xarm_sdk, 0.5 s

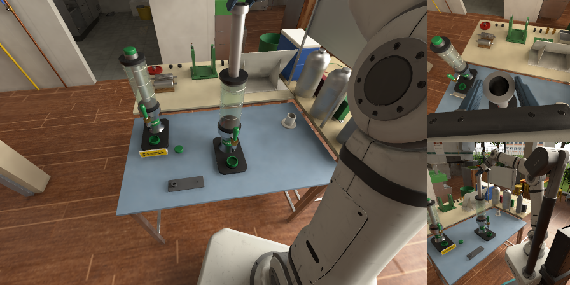R 622 264 1414, 54 49 -68, 67 -74 0, 54. Base. Camera -2 170 1544, 63 17 -76, 26 -96 0
arm.set_servo_cartesian([622.1, 263.7, 1413.8, 179.7, -47.2, 42.6])
arm.set_gripper_position(414)
base.move(0.0, 0.0, 0.0)

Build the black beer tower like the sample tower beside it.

arm.set_servo_cartesian([621.7, 262.9, 1322.7, 179.7, -47.1, 42.6])
arm.set_gripper_position(337)
base.move(0.2, 0.0, 0.0)
